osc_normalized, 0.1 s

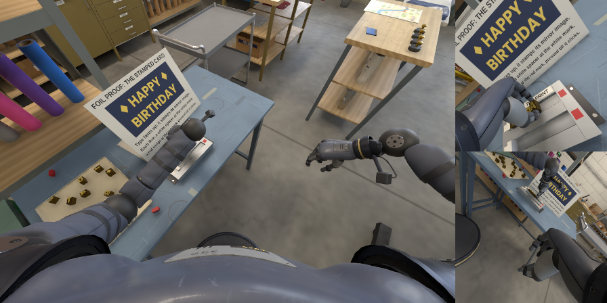R 400 -300 133, 1 5 -100, 34 94 5, 21, tips 15 22 125, 15 72 126, 7 43 74, -10 40 66, -21 39 59. L 533 203 61, 3 4 -100, -57 -82 -5, 10, tips 15 -29 124, 15 -63 125, 6 -45 63, -10 -43 56, -22 -42 51. Base. Camera 119 2 676, 52 2 -85, 3 -100 0

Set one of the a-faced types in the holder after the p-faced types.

[0.000, 0.000, 0.000, 0.000, 0.000, 0.000, 0.56, 0.000, 0.000, 0.000, 0.000, 0.000, 0.000, 0.000, 0.000, 0.000, 0.000, 0.000, 0.000, 0.000, 0.000, 0.000, 0.001, 0.003, -0.008, 0.000, 0.000, 0.000, 1.00, 0.000, 0.000, 0.000, 0.000, 0.000, 0.000, 0.000, 0.000, 0.000, 0.000, 0.000, 0.000, 0.000, 0.000, 0.000, 0.000, 0.000, 0.000]
